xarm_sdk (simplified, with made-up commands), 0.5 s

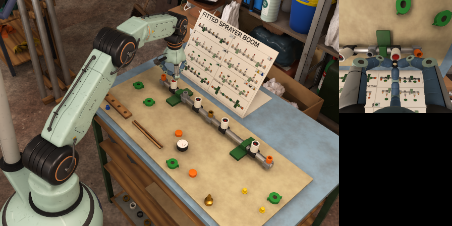R 601 177 112, 0 0 -100, 50 87 0, 13, tips 0 -16 132, 13 6 132, -12 7 132. Base. Camera -193 -727 1104, 46 54 -71, 76 -65 0
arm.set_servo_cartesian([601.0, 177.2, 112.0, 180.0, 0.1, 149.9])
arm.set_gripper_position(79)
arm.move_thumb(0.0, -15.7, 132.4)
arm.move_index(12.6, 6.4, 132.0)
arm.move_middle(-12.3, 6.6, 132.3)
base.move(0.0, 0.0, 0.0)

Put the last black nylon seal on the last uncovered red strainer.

arm.set_servo_cartesian([600.5, 179.6, 89.4, 180.0, 0.1, 149.9])
arm.set_gripper_position(0)
arm.move_thumb(0.0, -13.5, 131.2)
arm.move_index(10.4, 4.0, 130.2)
arm.move_middle(-10.2, 4.9, 131.0)
